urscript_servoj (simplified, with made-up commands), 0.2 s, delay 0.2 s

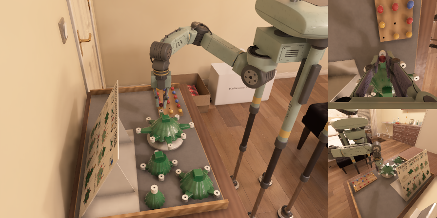R joints 59 104 -79 113 107 -95 -26, 660 -4 123, 0 0 -100, -99 14 0, 18. Torso joints 598. Base. Camera 798 901 756, -13 -80 -59, -99 16 0
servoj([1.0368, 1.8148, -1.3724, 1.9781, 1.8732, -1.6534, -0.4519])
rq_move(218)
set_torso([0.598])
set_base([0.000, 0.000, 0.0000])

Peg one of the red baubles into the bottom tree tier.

servoj([1.0412, 1.8037, -1.4029, 1.9944, 1.8506, -1.6265, -0.4502])
rq_move(230)
set_base([0.000, 0.000, -0.0001])
